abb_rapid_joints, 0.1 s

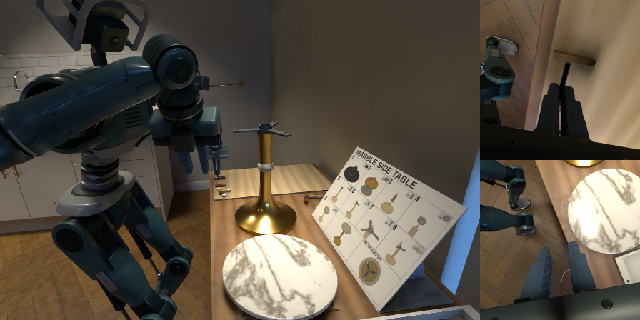R joints 74 80 -53 111 -63 97 -55, 369 -316 372, 0 42 -91, 100 2 1, 21. L joints 68 87 -108 122 67 -55 -38, 278 376 63, 1 -4 -100, 98 19 0, 5. Torso joints 404. Base. Camera 496 -785 559, -8 93 -35, 100 8 -4
T_ROB_R: MoveAbsJ [74.4,79.9,-53.2,111.2,-63.4,97.0,-54.6], vmax, fine, tool0;
T_ROB_R: g_MoveTo 20.5;
T_ROB_L: MoveAbsJ [68.0,87.0,-108.3,121.6,66.5,-55.5,-37.6], vmax, fine, tool0;
T_ROB_L: g_MoveTo 4.8;
Set_torso [404.0];
Set_base [0.0,0.0,0.0];

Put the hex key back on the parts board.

T_ROB_R: MoveAbsJ [74.5,80.0,-53.1,111.3,-63.5,97.3,-54.4], vmax, fine, tool0;
T_ROB_L: MoveAbsJ [73.0,83.6,-117.8,119.1,61.9,-52.6,-33.6], vmax, fine, tool0;
T_ROB_L: g_MoveTo 0.0;
